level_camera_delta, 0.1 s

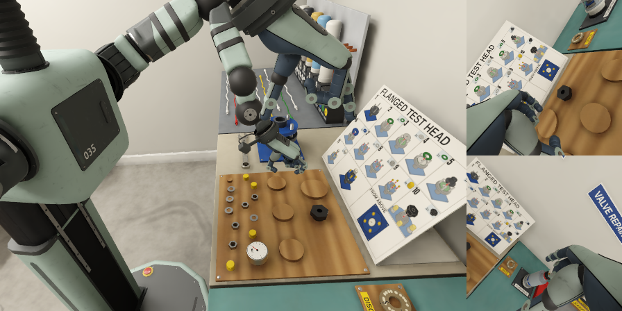R 80 146 277, -1 100 0, 99 1 -12, 61, tips 13 -11 103, 13 89 104, 5 37 62, -9 34 56. L 116 463 536, 2 100 -1, -97 2 25, 29, tips 13 -10 92, 13 -67 91, 5 -37 63, -8 -34 55. Base. Camera 573, -4 59 81, 100 6 0

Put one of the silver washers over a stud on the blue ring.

R500500500500500500499t500500500i500499501m500500500r500500500 L460528477500506499495t501496499i500504500m500500501r500500500 B500500500
